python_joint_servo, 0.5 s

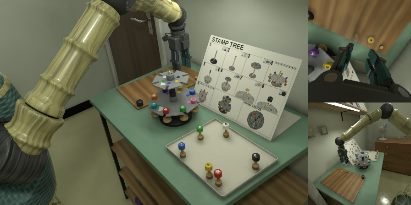R joints 130 3 24 76 -23 -61 -58, 879 -57 135, -1 0 -100, 100 -10 -1, 44. Torso joints 498. Base. Camera -14 -983 779, 51 67 -54, 73 -67 -15
arm.servo_j([2.277, 0.051, 0.419, 1.321, -0.401, -1.059, -1.020])
arm.gripper.move(0.044)
torso.move(0.498)
base.move(0.000, 0.000, 0.000)

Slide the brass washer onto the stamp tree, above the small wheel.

arm.servo_j([2.124, -0.017, 0.406, 1.173, -0.398, -1.021, -0.997])
